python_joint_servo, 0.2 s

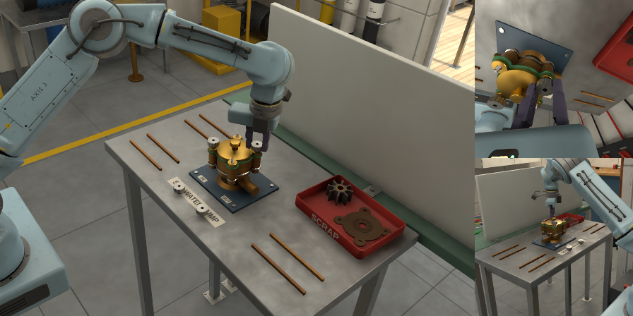R joints -4 46 -45 74 7 87 79, 624 -204 117, 0 0 -100, 55 -83 0, 25. Torso joints 478. Base. Camera 31 -811 717, 52 61 -60, 78 -63 4
arm.servo_j([-0.063, 0.801, -0.785, 1.286, 0.119, 1.515, 1.387])
arm.gripper.move(0.025)
torso.move(0.478)
base.move(0.000, 0.000, 0.000)

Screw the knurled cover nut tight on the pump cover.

arm.servo_j([-0.127, 0.841, -0.929, 1.314, 0.212, 1.554, 1.789])
arm.gripper.move(0.015)
